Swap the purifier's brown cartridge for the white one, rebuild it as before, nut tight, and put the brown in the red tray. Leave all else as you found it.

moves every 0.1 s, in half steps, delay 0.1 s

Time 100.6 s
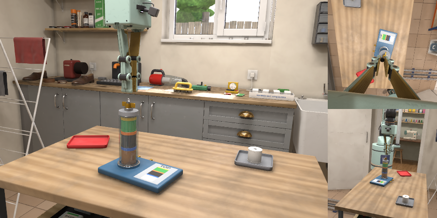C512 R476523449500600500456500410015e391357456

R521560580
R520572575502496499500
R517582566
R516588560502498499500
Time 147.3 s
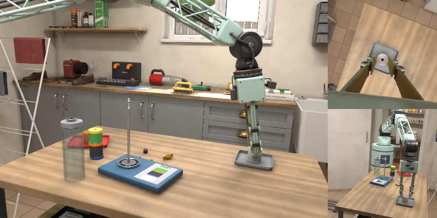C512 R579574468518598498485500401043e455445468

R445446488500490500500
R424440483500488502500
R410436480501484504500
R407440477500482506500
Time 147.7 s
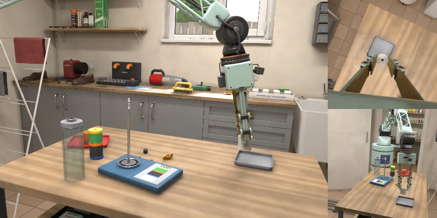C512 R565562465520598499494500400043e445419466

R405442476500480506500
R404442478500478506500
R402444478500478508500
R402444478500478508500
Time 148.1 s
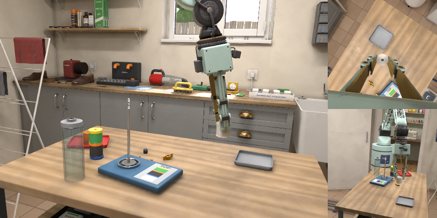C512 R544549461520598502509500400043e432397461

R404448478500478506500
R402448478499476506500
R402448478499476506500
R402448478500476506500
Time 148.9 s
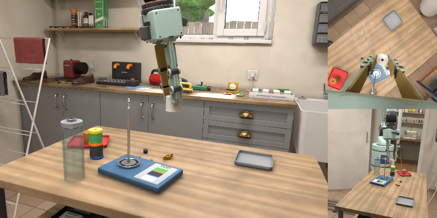C512 R502528451518598507541499409043e401364454

R401454477500480506500
R402458478500484506500
R408464479500486506500
R430480483499488506500
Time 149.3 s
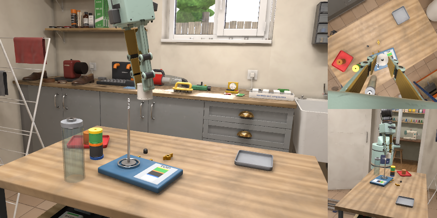C512 R481519446517598509552499415043e384353451

R453494488499492506500
R481504495
hold
hold
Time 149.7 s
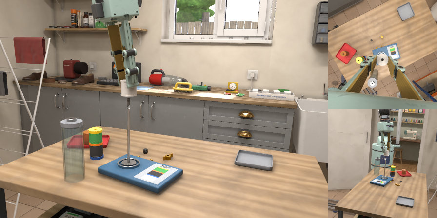C512 R475518445515598509555500417043e381351451

R502500500
hold
R500506500
R500514498
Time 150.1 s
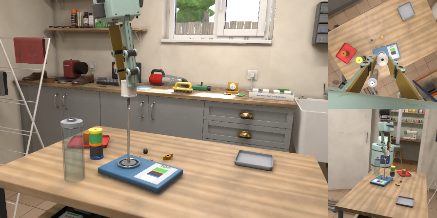C512 R475518445514599509555500417043e381351451

R500518498
R500518500
R500530500
R500546500
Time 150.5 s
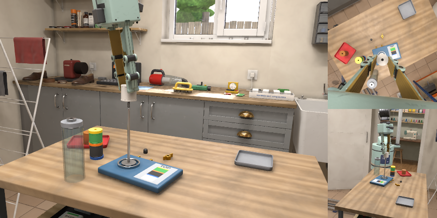C512 R475522444514599509555500417043e383352450

R500568500
R500582500
R502592500
R502594500
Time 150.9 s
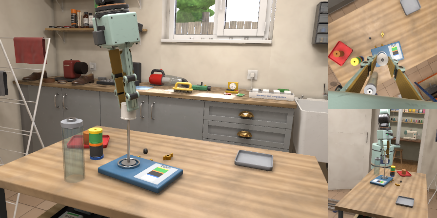C512 R475540444514599510555500417043e395361448

R500594500500500498500
R500594500
R500584500
R500574502
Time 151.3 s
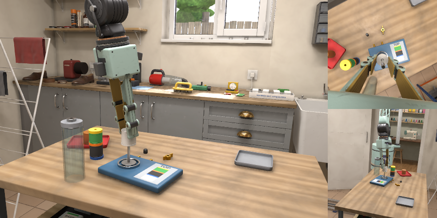C512 R475560444514598510556500417043e408372445

R500554500
R500536500
R500524500
R500518500
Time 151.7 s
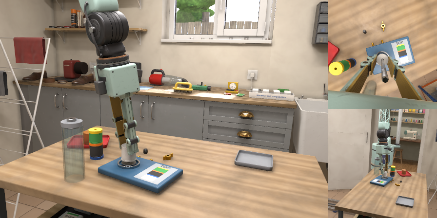C512 R475569444515598510556500417043e415378444

R500510500
hold
hold
R500502500500500500516
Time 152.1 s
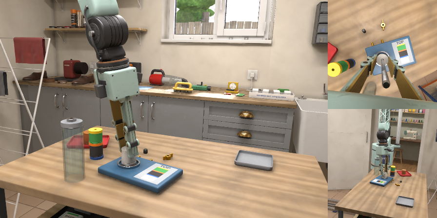C512 R475570444515598510555500417043e415379444

hold
hold
hold
hold
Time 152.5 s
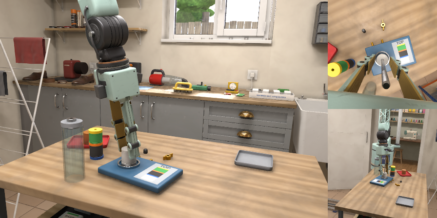C512 R475570444515598510555500417059e416379444

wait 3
R500478500500498502517
R498454500500496502500
R496424501498494501500
R498406500498492501500
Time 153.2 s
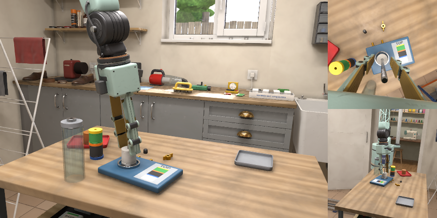C512 R475566444514599510557500418071e413376445

R496392501497490505500
R492388498497488505500
R490388498497486505500
R484388500496484507500
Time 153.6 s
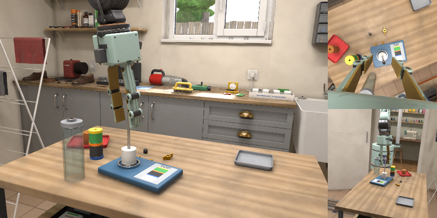C512 R473541444512599508563499423076e394360449

R479390503496484507500
R471398507496486507500
R461426515499488506500
R456462526499488506500
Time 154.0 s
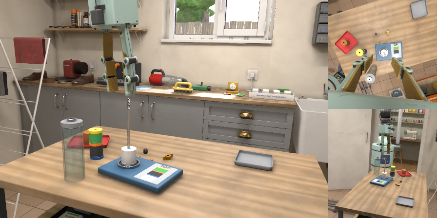C512 R468519445508600506571499430076e378349453

R453510540497488505500
R453548550497488505500
R455578555497486505500
R460590552497486505500
